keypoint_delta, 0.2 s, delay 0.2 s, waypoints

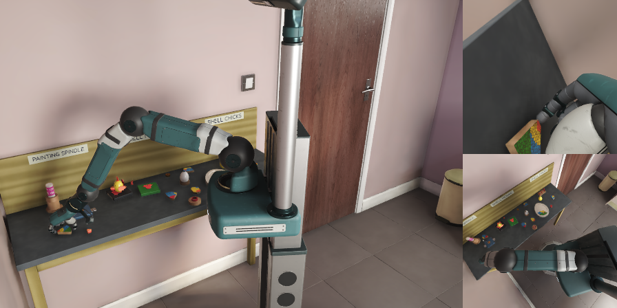R -658 907 1273, -16 89 43, -94 0 -35, 36, tips 15 12 125, 15 81 125, 6 43 74. Base. Camera 924, 0 42 91, 100 0 0

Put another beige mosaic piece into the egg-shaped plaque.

R500500499480500493521500508t500510499i501489499m500500497 B500500500
